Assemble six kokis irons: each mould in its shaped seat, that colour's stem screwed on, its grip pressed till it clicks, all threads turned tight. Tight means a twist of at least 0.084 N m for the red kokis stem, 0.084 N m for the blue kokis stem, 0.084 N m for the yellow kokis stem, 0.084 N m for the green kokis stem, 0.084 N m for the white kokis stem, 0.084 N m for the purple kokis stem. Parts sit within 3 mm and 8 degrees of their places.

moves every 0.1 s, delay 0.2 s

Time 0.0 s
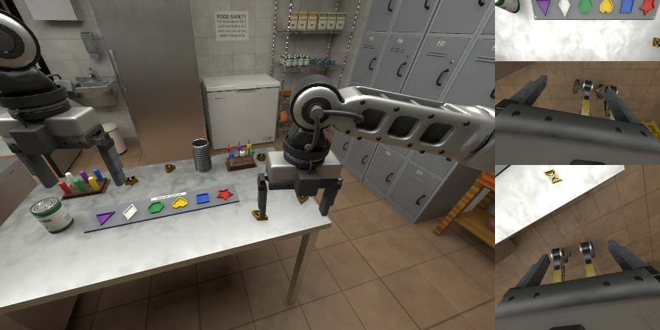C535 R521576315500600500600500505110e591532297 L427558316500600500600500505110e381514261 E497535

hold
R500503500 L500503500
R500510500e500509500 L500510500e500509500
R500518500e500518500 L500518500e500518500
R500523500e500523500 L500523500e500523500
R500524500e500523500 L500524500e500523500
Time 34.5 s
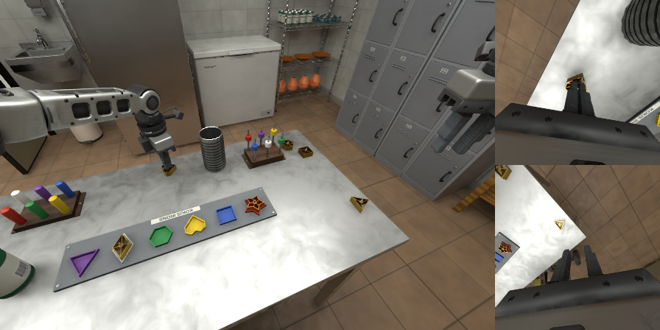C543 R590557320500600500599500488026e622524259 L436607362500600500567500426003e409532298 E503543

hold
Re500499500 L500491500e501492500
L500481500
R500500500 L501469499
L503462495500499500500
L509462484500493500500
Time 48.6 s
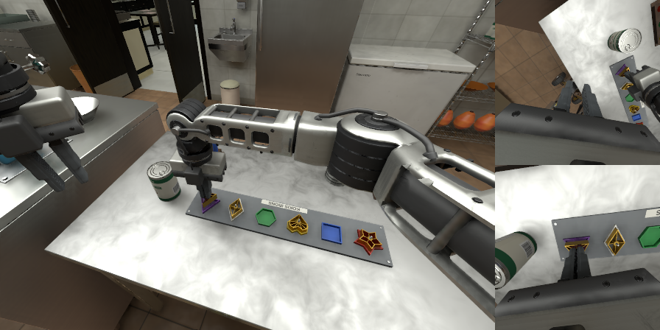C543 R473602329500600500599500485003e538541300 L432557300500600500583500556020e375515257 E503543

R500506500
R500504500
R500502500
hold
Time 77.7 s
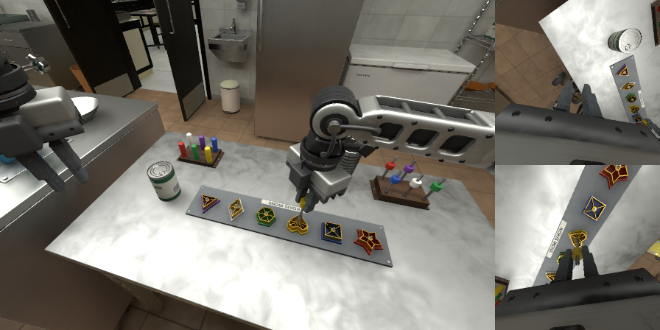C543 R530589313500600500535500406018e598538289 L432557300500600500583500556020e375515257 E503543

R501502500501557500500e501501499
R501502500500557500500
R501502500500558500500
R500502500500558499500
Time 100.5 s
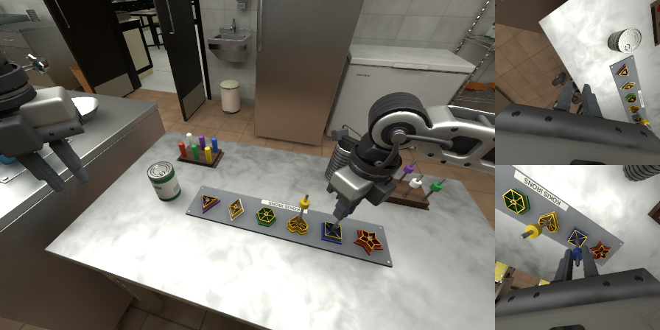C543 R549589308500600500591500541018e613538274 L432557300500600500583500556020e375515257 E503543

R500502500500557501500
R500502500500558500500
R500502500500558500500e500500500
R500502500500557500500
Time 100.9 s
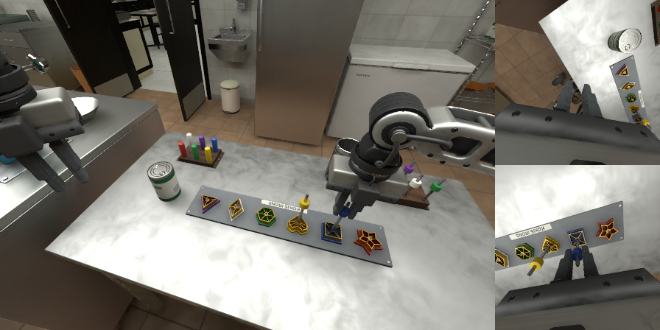C543 R549589308500600500592500460018e613539274 L432557300500600500583500556020e375515257 E503543

R500502500500557500500
R500502500501557500500
R500502500501557500500
R500503500500558500500
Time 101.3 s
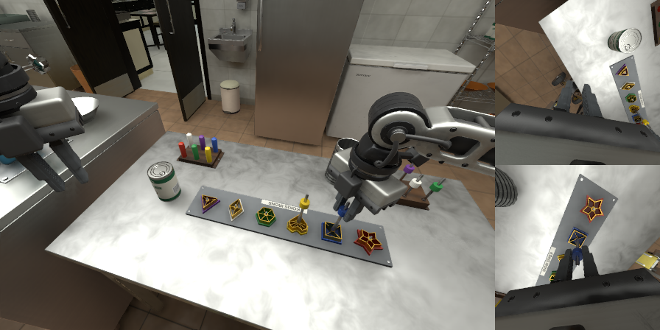C543 R549589308500600499532499405018e613540274 L432557300500600500583500556020e375515257 E503543

R500503500500558500500e500500500
R500503500501557500500
R500503500501557500500
R500503500500557500500
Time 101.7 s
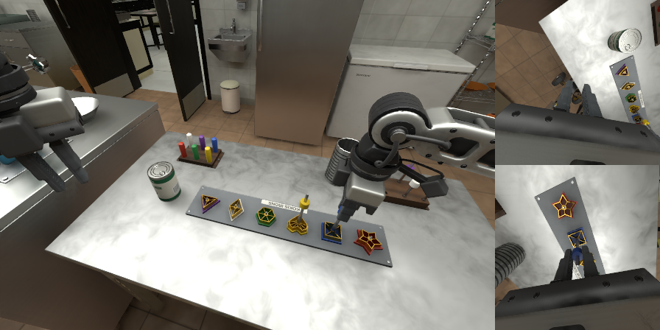C543 R549589308500600500451500413018e613540274 L432557300500600500583500556020e375515257 E503543

R500503500500557500500
R500503500500557500500
R500503500500558500500
R500503500500558500500e501501499
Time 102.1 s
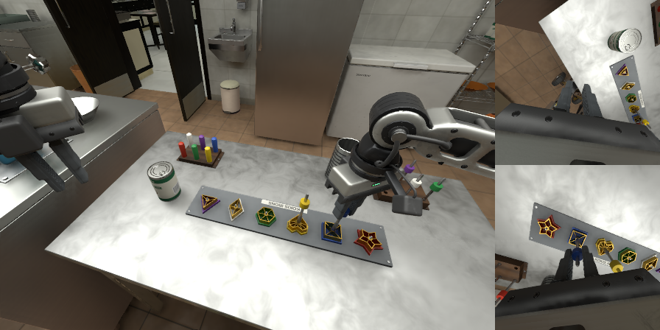C543 R549589308500600500403500478018e613541274 L432557300500600500583500556020e375515257 E503543

R501503500500557500500
R501503500500557500500
R501503500500557500500
R500503500500557500500
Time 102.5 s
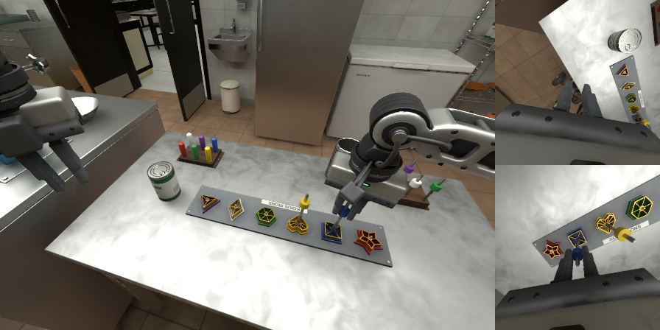C543 R549589308500600500418500557018e613542274 L432557300500600500583500556020e375515257 E503543

R500503500500558500500
R501503500500554500500
R501503500500534500500e500499500
R501503500500513500500
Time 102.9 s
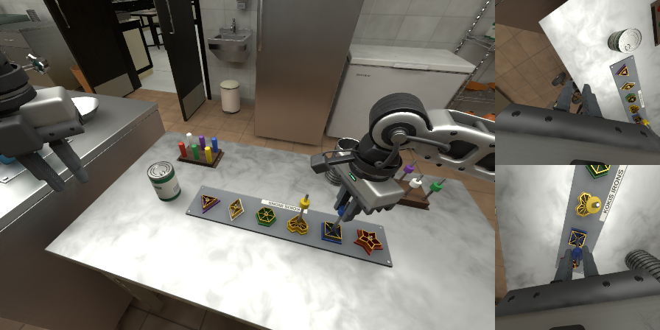C543 R549589308500600500488500599018e612544274 L432557300500600500583500556020e375515257 E503543

hold
hold
R500503500500477500510
R500503500500454500509
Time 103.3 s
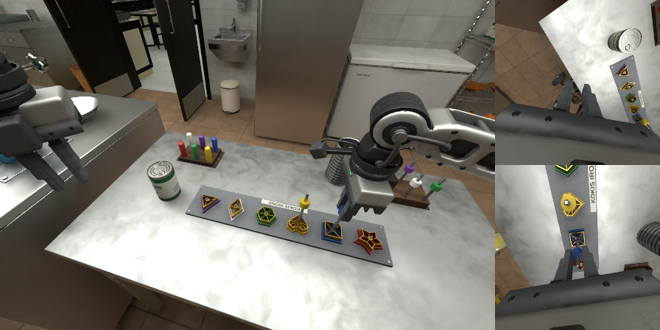C543 R549589308500600500518500598018e613543274 L432557300500600500583500556020e375515257 E503543

R501502500500445500500
R501500500500445499500
R500500500500444500500
R500500500500443500500
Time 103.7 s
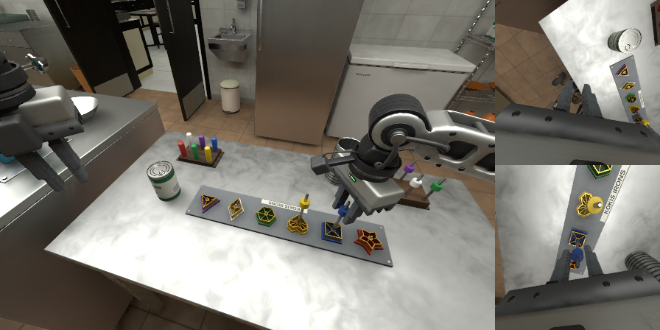C543 R549590308500600500465500594027e613543274 L432557300500600500583500556020e375515257 E503543

R500500500500444500500
R500500500500444500500e501494500
R500500500500444500500
R500500500500444500500
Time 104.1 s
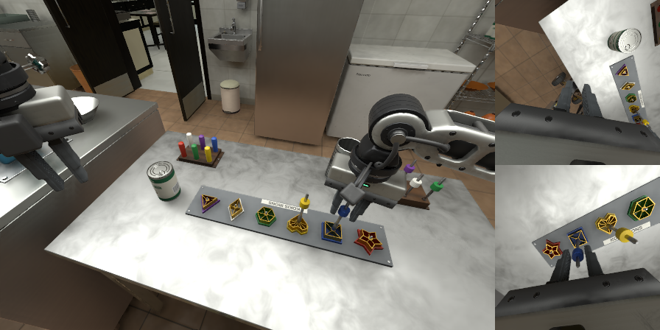C543 R549590308500600500408500538027e612542274 L432557300500600500583500556020e375515257 E503543

R500500500500444500500
R500499500500444500500
R500500500500444500500
R500500500500444500500
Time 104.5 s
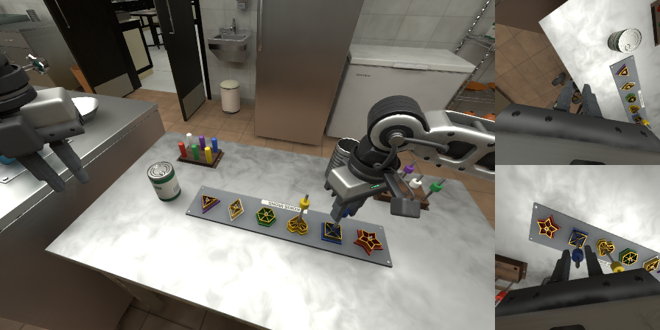C543 R549590307500600500409500458027e613541274 L432557300500600500583500556020e375515257 E503543

R500500500500444500500
R500500500500444500500
R500500500500444500500e501495500
R500500500500444500500
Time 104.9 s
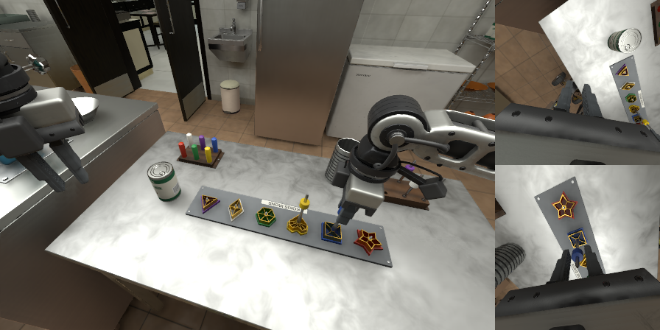C543 R549590307500600500470500405027e613541274 L432557300500600500583500556020e375515257 E503543

R500500500500443500500
R500500500499443500500
R500500500499444500500
R500500500500444500500
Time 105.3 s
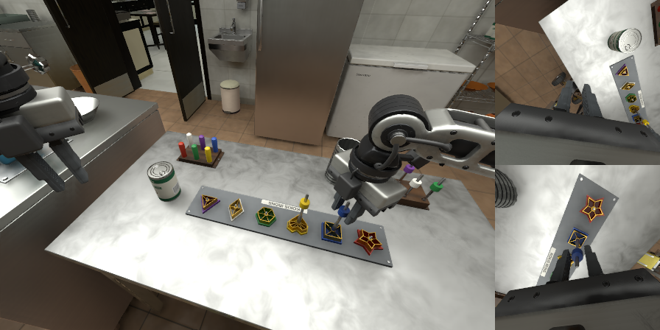C543 R549590307500600500550500413027e613539274 L432557300500600500583500556020e375515257 E503543

R500501500500444500500
R500500500500444500500
R500500500500444500500e499496501
R500500500500444500500
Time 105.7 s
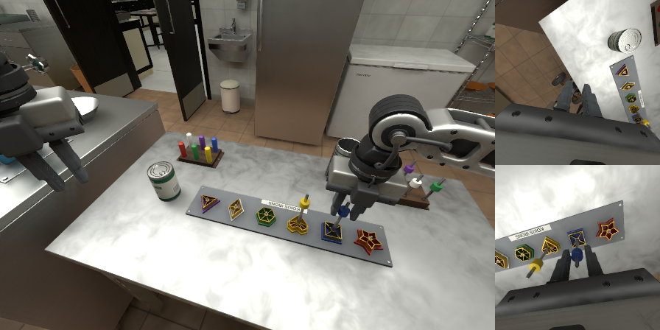C543 R549590308500600500598500478027e613539274 L432557300500600500583500556020e375515257 E503543

R500500500500444500500
R500500500500447500487
R500500500500465500500
R500500500500489500500
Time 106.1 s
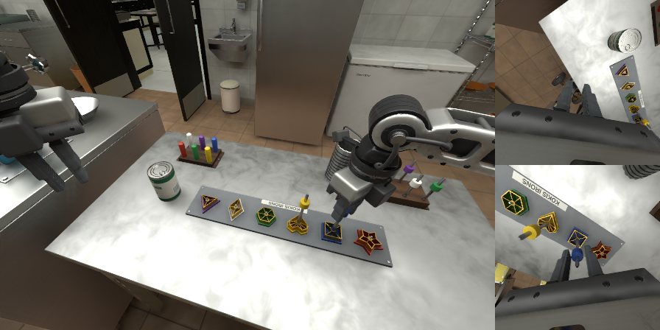C543 R549590307500600500582500557027e613538274 L432557300500600500583500556020e375515257 E503543

R500500500500519500500
R500500500500543500500
R500500500500555500494e499498501
R500500500500557500500
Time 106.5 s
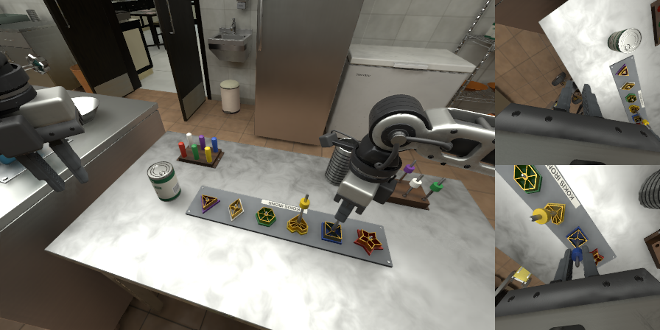C543 R549590307500600500570500572019e613538274 L432557300500600500583500556020e375515257 E503543

R500500500500556500500
R500500500500556500500
R500500500500557500500
R500500500500557500500
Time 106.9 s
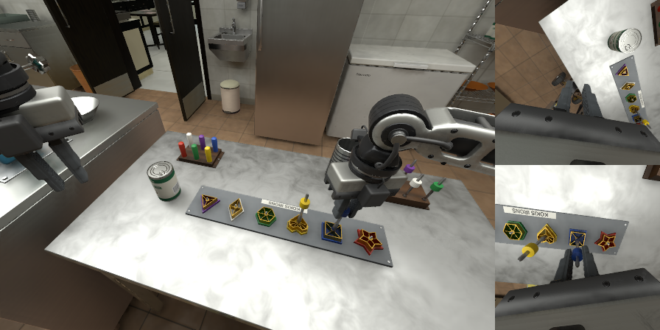C543 R549590307500600500600500498018e613538274 L432557300500600500583500556020e375515257 E503543

R500500500500557500500
R500500500500557500500
R500500500500556500500e500499500
R500500500500556500500
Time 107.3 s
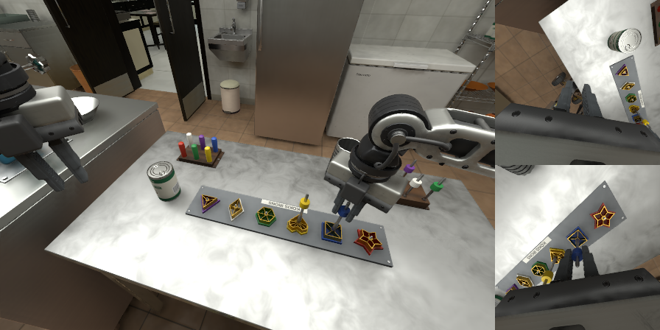C543 R549590307500600500566500424018e613540274 L432557300500600500583500556020e375515257 E503543

R500500500500557500500
R500500500500557500500
R500500500500557500500
R500500500500556500500
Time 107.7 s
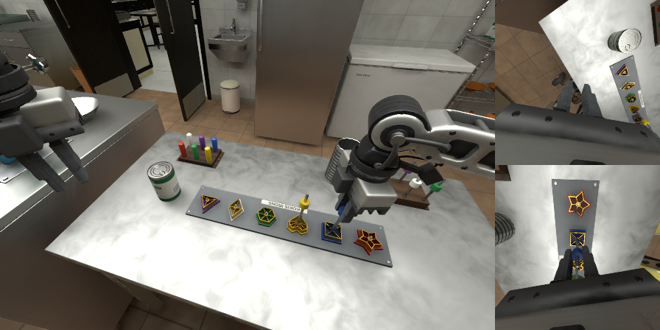C543 R549590307500600500488500401018e613540274 L432557300500600500583500556020e375515257 E503543

R500501500500556500500e500500500
R500501500500557500500
R501501500500557500500
R501501500500557500500
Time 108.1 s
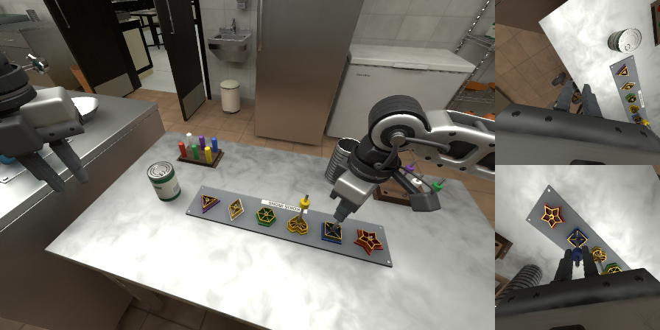C543 R549590308500600500419500442018e613541274 L432557300500600500583500556020e375515257 E503543

R500501500500557500500
R500501500500556499500
R500501500500556499500e498500502
R500501500500557500500
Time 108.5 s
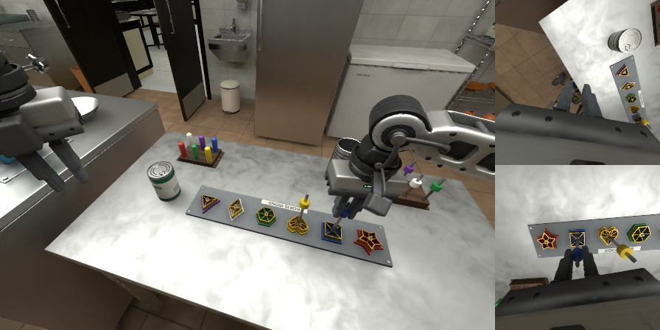C543 R549590308500600500402500522018e613542274 L432557300500600500583500556020e375515257 E503543

R500501500500557500500
R500501500500556500500
R500501500500556500500
R500501500500553500500
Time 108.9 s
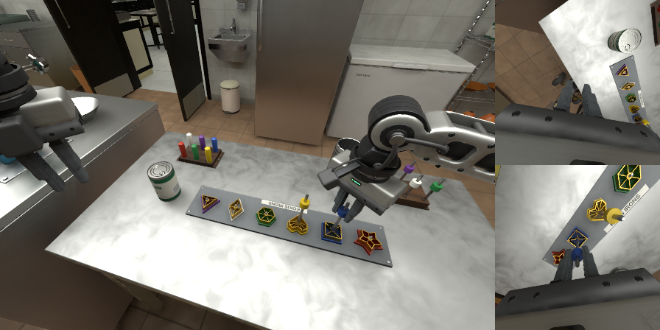C543 R549590308500600500451500587018e612543274 L432557300500600500583500556020e375515257 E503543

R500501500500534500500
hold
R500501500500502500500
hold
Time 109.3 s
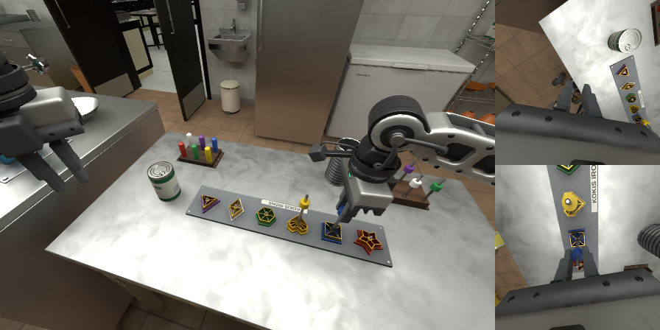C543 R549590308500600500518500598018e612545274 L432557300500600500583500556020e375515257 E503543

hold
R500501500500476500510
R500501500500453500508e501496500
R500500500500444500500
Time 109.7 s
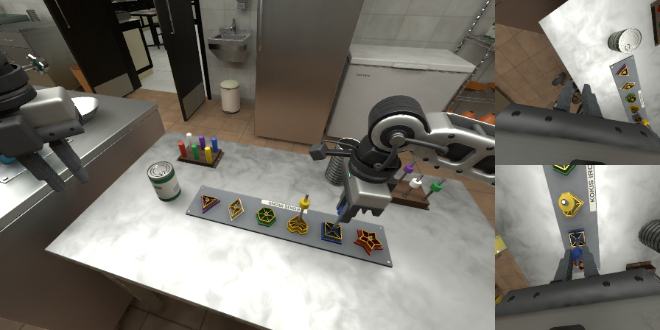C543 R549590308500600500520500598018e612545274 L432557300500600500583500556020e375515257 E503543

R500499500500444500500
R500500500500444500500
R500500500500444500500
R500500500500444500500e500495501
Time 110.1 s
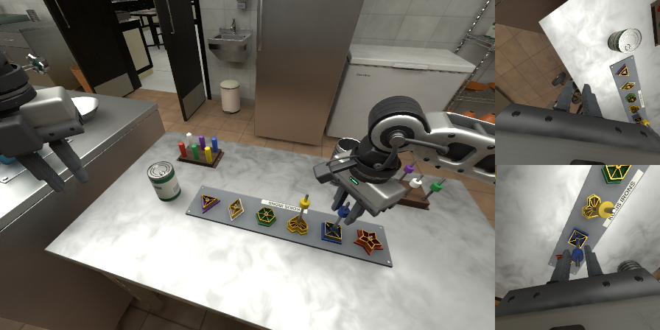C543 R549591307500600500448500586026e613543274 L432557300500600500583500556020e375515257 E503543

R500500500500444500500
R500499500500443500500
R500500500500443500500
R500500500500444500500
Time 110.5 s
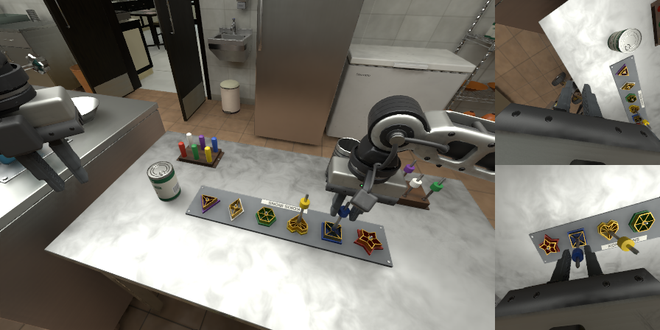C543 R549590307500600500402500520026e613542274 L432557300500600500583500556020e375515257 E503543

R500500500500444500500
R500500500500444500500
R500500500500443500500e501495500
R500500501500443500500
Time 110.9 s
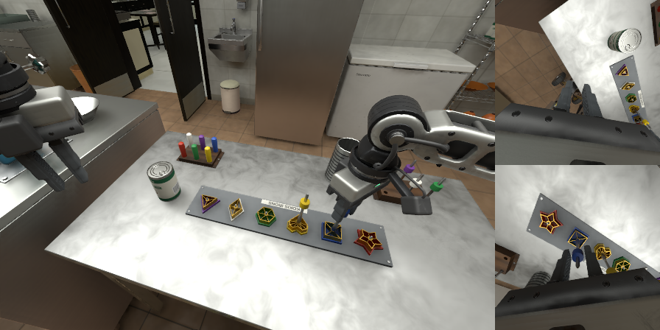C543 R549590307500600500419500441026e613541274 L432557300500600500583500556020e375515257 E503543

R500500500500444500500
R500500500500444501500
R500500500500444500500
R500500500500444500500
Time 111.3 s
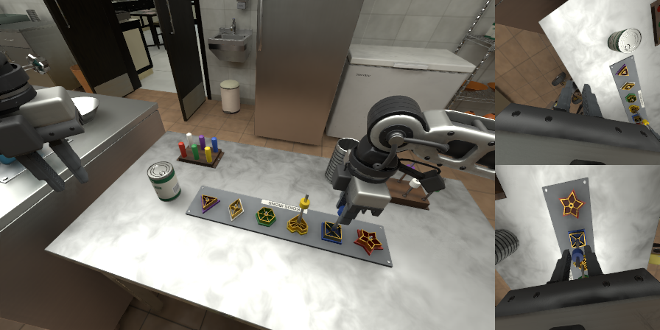C543 R549591307500600500489500401026e613540274 L432557300500600500583500556020e375515257 E503543

R499500500500444500500
R500500500500444500500e501495500
R500500500500443500500
R500500500500443500500
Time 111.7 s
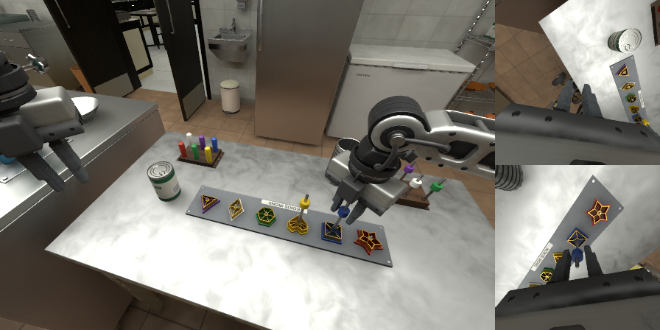C543 R549591307500600500566500425026e613540274 L432557300500600500583500556020e375515257 E503543

R500500500500444500500
R500500500500444500500
R500500500500444500500
R500500500500444499500
